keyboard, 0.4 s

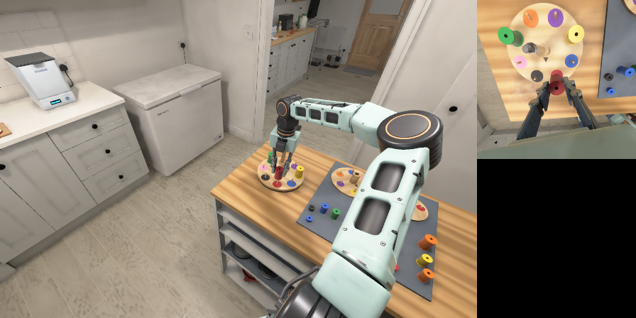R 168 593 621, 1 100 0, 88 -1 -47, 32. Base. Camera 1581, 0 65 76, 100 0 0

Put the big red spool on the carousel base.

> d1 f16 s1 x6
